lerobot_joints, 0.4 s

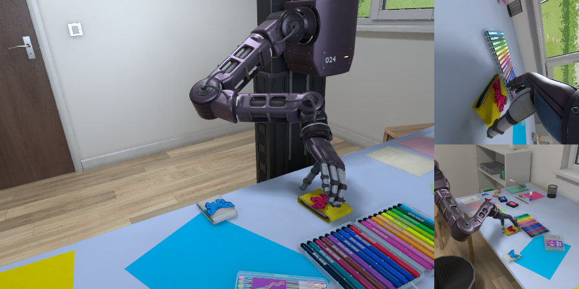R joints 5 63 -27 128 5 -77 39, 425 -331 33, 13 -49 -86, 99 5 12, 81, tips 12 -9 104, 18 86 105, 3 86 105, -11 87 102, -23 84 88. Torso joints 574. Camera 858 -744 408, -84 36 -40, 43 90 -8
{"j1.pos": 4.5, "j2.pos": 62.6, "j3.pos": -27.5, "j4.pos": 128.2, "j5.pos": 4.9, "j6.pos": -77.3, "j7.pos": 39.4, "grip.pos": 100, "thumb_x.pos": 12.4, "thumb_y.pos": -8.9, "thumb_z.pos": 103.7, "index_x.pos": 17.8, "index_y.pos": 86.0, "index_z.pos": 104.9, "middle_x.pos": 3.3, "middle_y.pos": 86.3, "middle_z.pos": 105.2, "ring_x.pos": -10.5, "ring_y.pos": 87.4, "ring_z.pos": 102.2, "little_x.pos": -22.8, "little_y.pos": 84.0, "little_z.pos": 87.9, "t1.pos": 574.3}

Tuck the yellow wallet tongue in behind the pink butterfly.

{"j1.pos": 0.8, "j2.pos": 62.5, "j3.pos": -27.0, "j4.pos": 128.3, "j5.pos": -0.7, "j6.pos": -74.3, "j7.pos": 43.3, "grip.pos": 98, "thumb_x.pos": 12.5, "thumb_y.pos": -6.8, "thumb_z.pos": 104.1, "index_x.pos": 17.8, "index_y.pos": 85.1, "index_z.pos": 105.1, "middle_x.pos": 3.3, "middle_y.pos": 85.2, "middle_z.pos": 105.2, "ring_x.pos": -10.6, "ring_y.pos": 85.8, "ring_z.pos": 102.2, "little_x.pos": -23.2, "little_y.pos": 85.3, "little_z.pos": 87.1, "t1.pos": 574.3}
